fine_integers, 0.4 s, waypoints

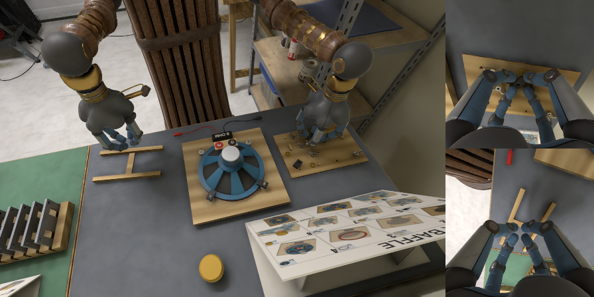R 382 -312 103, 0 0 -100, 76 -64 0, 17, tips 0 -18 179, 18 0 179, 0 18 178, -18 0 179. L 560 260 27, -1 0 -100, -70 71 1, 29, tips 0 25 179, 24 0 179, 0 -24 178, -24 0 179. Base. Camera 860 -173 621, -53 18 -83, 39 92 -4
38178,-31223,10314,28474,13240,28,1656,0,-1815,17891,1827,2,17859,-19,1801,17840,-1760,9,17852,56025,25964,2740,11845,-29048,-71,2867,0,2471,17915,2413,5,17891,-33,-2356,17842,-2423,37,17875,0,0,0

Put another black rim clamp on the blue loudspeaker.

38179,-31208,10313,28474,13240,23,1661,0,-1791,17889,1845,6,17854,-29,1839,17859,-1799,20,17871,55983,25951,2668,11848,-29064,-64,2324,0,2021,17915,1994,3,17885,-39,-2058,17942,-2023,37,17875,6,7,3
